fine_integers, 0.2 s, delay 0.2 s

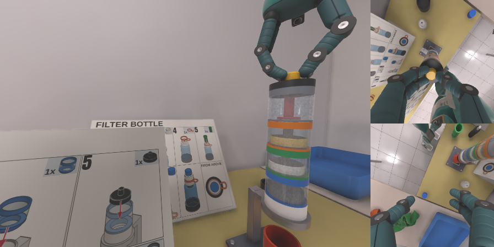R 302 -383 337, 0 0 -100, 80 60 0, 68, tips 0 -43 145, 12 42 146, -12 42 146. L 370 -206 352, 1 -1 -100, -80 -60 0, 11, tips 0 14 145, 12 -14 146, -12 -13 146. Base. Camera 196 -12 281, 99 -13 -7, -13 -99 0
30193,-38317,33698,-14021,-28092,-6,6816,0,-4311,14476,1151,4208,14629,-1152,4222,14625,37046,-20575,35194,28070,-14030,154,1089,0,1440,14497,1152,-1383,14583,-1152,-1336,14623,0,0,0

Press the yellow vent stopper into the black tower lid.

30222,-38306,33691,-14018,-28089,-5,6856,0,-4333,14476,1151,4174,14627,-1151,4207,14630,37015,-20561,33389,28082,-14037,125,0,0,-2486,11701,1151,1717,12883,-1152,1964,12723,-1,-2,0
